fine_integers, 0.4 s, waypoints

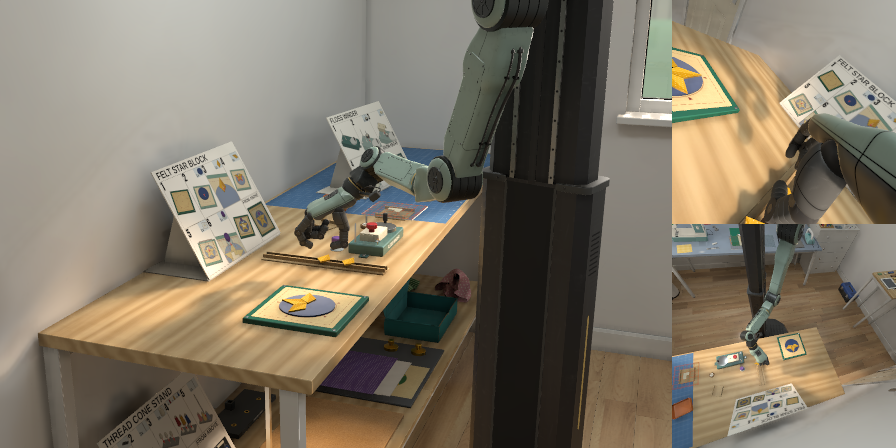R -19 -546 56, 4 -8 -100, 68 -73 9, 25, tips 23 26 129, 23 87 131, 8 52 89, -14 48 80. Base. Camera 1577 791 746, -75 -60 -29, -63 78 0
-1854,-54633,5551,28368,11204,77,2473,2258,2580,12857,2261,8700,13058,796,5225,8949,-1370,4841,7964,0,0,0

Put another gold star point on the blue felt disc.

-5208,-56936,3243,28624,12969,1063,2482,2260,2572,12858,2258,8720,12985,797,5227,8961,-1372,4841,7975,27,1,6
